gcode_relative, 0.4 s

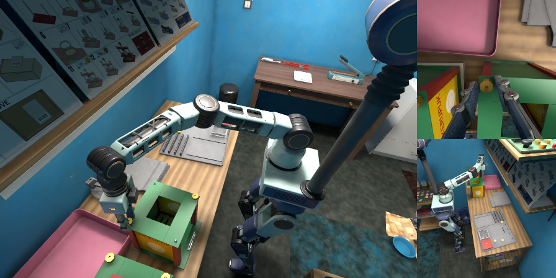R 511 432 239, -1 2 -100, 27 -96 -2, 33. Base. Camera 210 686 928, 16 -71 -68, -96 -28 7

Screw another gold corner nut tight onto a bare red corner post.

G91 G1 X-0.1 Y-0.5 Z0.3 A-0.1 B-0.3 C25.8 S33.1
